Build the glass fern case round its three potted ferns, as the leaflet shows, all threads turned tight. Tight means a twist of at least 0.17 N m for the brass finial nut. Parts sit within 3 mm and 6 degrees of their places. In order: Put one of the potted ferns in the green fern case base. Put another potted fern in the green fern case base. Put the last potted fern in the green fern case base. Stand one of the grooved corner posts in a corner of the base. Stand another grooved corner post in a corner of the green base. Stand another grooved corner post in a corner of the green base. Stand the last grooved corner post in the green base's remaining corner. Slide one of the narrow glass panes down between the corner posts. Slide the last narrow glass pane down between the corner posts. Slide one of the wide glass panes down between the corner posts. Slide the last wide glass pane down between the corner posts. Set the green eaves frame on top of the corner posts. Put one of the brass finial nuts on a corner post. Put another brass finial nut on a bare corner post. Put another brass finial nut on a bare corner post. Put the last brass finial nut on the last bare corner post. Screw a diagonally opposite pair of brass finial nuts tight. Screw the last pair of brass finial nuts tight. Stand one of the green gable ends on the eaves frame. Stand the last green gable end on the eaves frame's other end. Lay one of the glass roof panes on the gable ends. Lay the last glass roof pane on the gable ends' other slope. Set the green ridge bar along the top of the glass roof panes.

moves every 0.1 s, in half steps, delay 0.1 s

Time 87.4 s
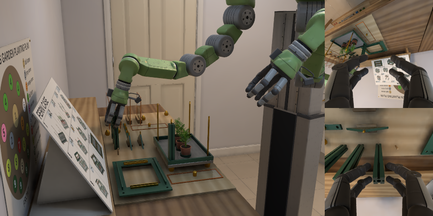C516 R446607571467594492523500403031t519476647i518524646m482524646r482476646e534554614 L566556475437577512481500402052t518534647i518467646m482467646r482534646e627550529

Rt500505500i500495500m500495500r500505500
Rt500505500i500495500m500495500r500505500
Rt500505500i500495500m500495500r500505500
Rt500505500i500495500m500495500r500505500
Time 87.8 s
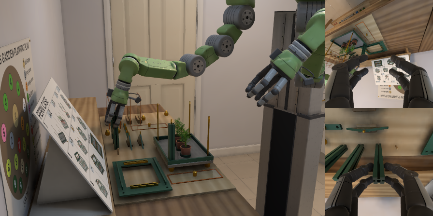C516 R446607571467594492523500403019t519483647i518518647m482518647r482483646e534554614 L565556475437577512481500402052t518534647i518467646m482467646r482534646e627550529

Rt499500500i500499500m500495500r500505500
Ri500500499m500495500r500505500
Rt500502499i500498499m500499500r500501500
Rt500515494i500481492m500484492r500516492
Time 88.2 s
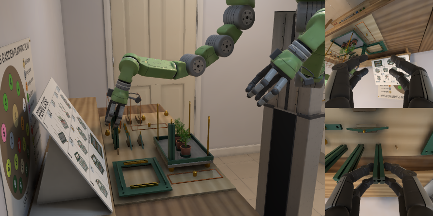C516 R446607571467594492523500403018t518483647i518517647m482512647r482488647e534554614 L566556475437577512481500402052t518534647i518467646m482467646r482534646e627550529

Rt500526487i500466482m500470481r500530481
R504494502t500532481i500456471m500463473r500537473
R504476502i500457472m500468477r500532477
R508454497
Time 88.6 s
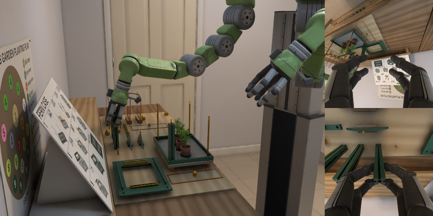C516 R446607571467594492523500403012t518487646i518515646m482505642r482495642e534554614 L565556475437577512481500402052t518534647i518467646m482467646r482534646e627550529

R529444479
R554444459t500530483
R573448444
R580450436
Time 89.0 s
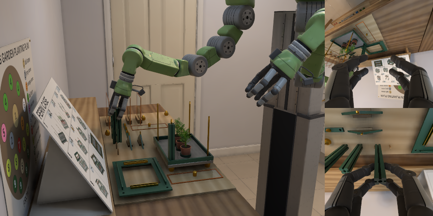C516 R453595564466594492523500403012t518487646i518516646m482505642r482495642e539555610 L565556475437577512481500402052t518534647i518467646m482467646r482534646e627550529

R581452435
R581452435
R581454435
R581454438
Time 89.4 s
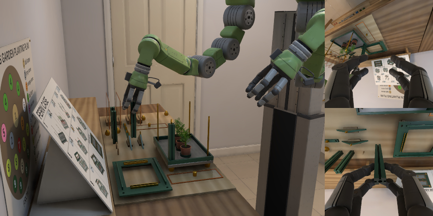C516 R469587552466594492523500403012t518487646i518516646m482505642r482495642e544554605 L566556475437577512481500402052t518534647i518467646m482467646r482534646e627550529

R586452444
R590452451
R596452459
R599452467
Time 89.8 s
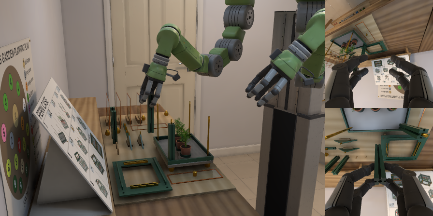C516 R489575538466594492523500403012t518487646i518516646m482505642r482495642e554551597 L565556475437577512481500402052t518534647i518467646m482467646r482534646e627550529

R600452475
R601452480
R602452482e549464492
R600454483e550452499
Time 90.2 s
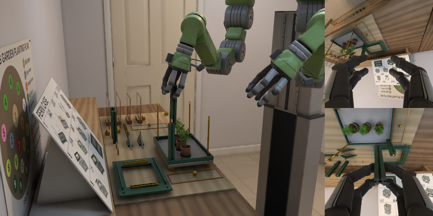C516 R511565532466594492523500403012t518487646i518516646m482505642r482495642e565547595 L566556475437577512481500402052t518534647i518467646m482467646r482534646e627550529

R594458485e547448501
R587462485t501529483i499457472e543448502
R572466488e534450503
R556474492e527460503
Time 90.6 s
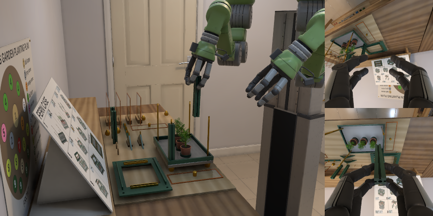C516 R528558528466594492523500403012t518487646i518516646m482505642r482495642e572539595 L566556475437576512481500402052t518534647i518467646m482467646r482534646e627550529

R537492496e517478503
R522506499e510494503
R510508500
hold
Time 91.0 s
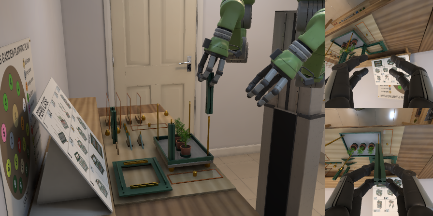C516 R537556526466594492523500403012t519487646i518516646m482505642r482495642e577534597 L566556475437576512481500402052t518534647i518467646m482467646r482534646e627550529

hold
hold
hold
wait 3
R500500507498498501500
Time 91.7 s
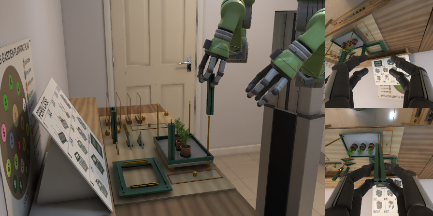C516 R537556526467594492523500403012t519487646i518516646m482505642r482495642e577534596 L566556475437576512481500402052t518534647i518467646m482467646r482534646e627550529

R500502507
R500502507497496500500
R500502507
R499504506498498501500
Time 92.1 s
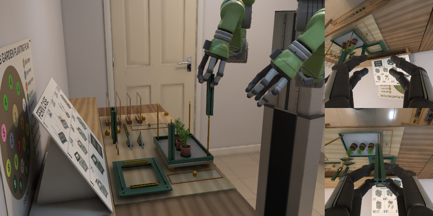C516 R537557527467594490525499403012t519487646i518516646m482505642r482495642e577536598 L566556475437576512481500402052t518534647i518467646m482467646r482534646e627550529

R501508504
R502510503
R502508503
hold
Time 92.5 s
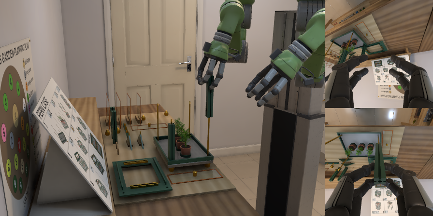C516 R537559527466594490526499403012t519487646i518516646m482505642r482495642e577538598 L566556475437576512481500402052t518534647i518467646m482467646r482534646e627550529

hold
hold
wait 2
R502520503
R502544503
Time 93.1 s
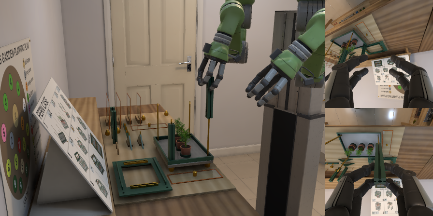C516 R537559527466593489526498403012t519487646i518516646m482505642r482495642e577539599 L566556475437576512481500402052t518534647i518467646m482467646r482534646e627550529

R502558503
R500562503
R500564503
R502562503t499529484i500457471
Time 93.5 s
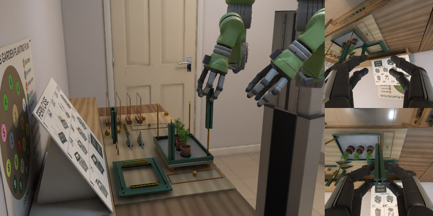C516 R537573527466594490526499403012t519487646i518516646m482505642r482495642e578549600 L566556475437577512481500402052t518534647i518467646m482467646r482534646e627550529

R503562505
R502564503
R502562503
R502558503
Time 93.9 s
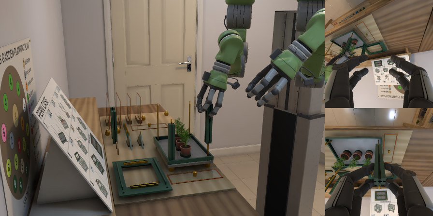C516 R537587527466594490526499403012t518487646i518515646m482505642r482495642e578557603 L566556475437577512481500402052t518534647i518467646m482467646r482534646e627550529

R502550503
R502542503
R501530504
R501516504
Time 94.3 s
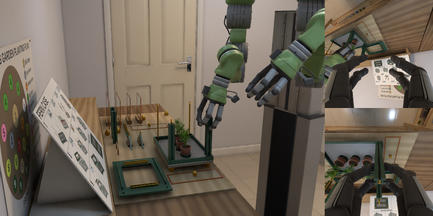C516 R537597527466594490526499403012t518487646i518515646m482505642r482495642e579561604 L565556475437577512481500402052t518534647i518467646m482467646r482534646e627550529

R502506503
hold
hold
hold
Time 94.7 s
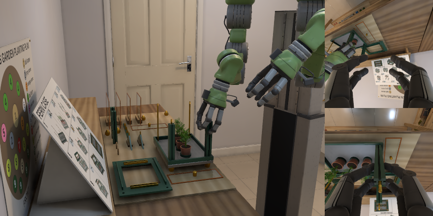C516 R537599527466594490526499403012t518487646i518515646m482505642r482495642e579562605 L565556475437577512481500402052t518534647i518467646m482467646r482534646e627550529

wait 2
Rt500516493i500475488m500482490r500517490
Rt501500500i500499500m500499500r500501500
Rt500499500i500501500m500501500r500499500
R500500503t500499500i500501500m500501500r500499500
Rt500499499i500501499m500501499r500499499
Rt500498500i500502500m500502500r500498500
Rt500491500i500509500m500512502r500488502
Rt500491500m500514503r500486503
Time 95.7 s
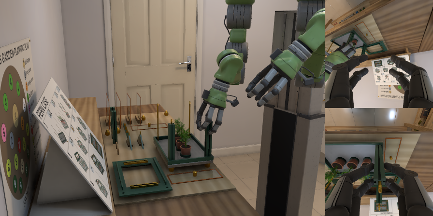C516 R537600527466594490526499403020t519483646i518519646m482509643r482492643e579562605 L566556475437576512481500402052t518534647i518467646m482467646r482534646e627550529

Rt500494500i500505500m500513502r500487502
R502498503i500501500m500508501r500492501
Ri500499500m500505501r500495501
hold
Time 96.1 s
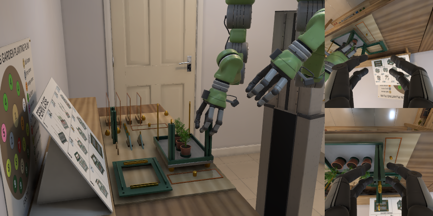C516 R537600527466594490526499403035t519475646i518526646m482523646r482477646e579562605 L566556475437576512481500402052t518534647i518467646m482467646r482534646e627550529

hold
hold
R500486503
R500462503
R499436506e496466491
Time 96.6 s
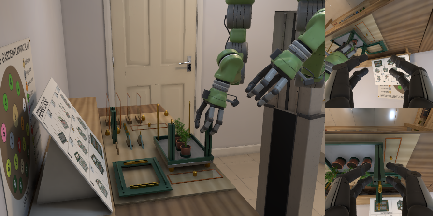C516 R537599527466594490526499403034t519475646i518525646m482525646r482475646e579562605 L566556475437576512481500402052t518534647i518467646m482467646r482534646e627550529

R497412507
R477422519501500502500
R441458542501500504500
R417488559499502506500
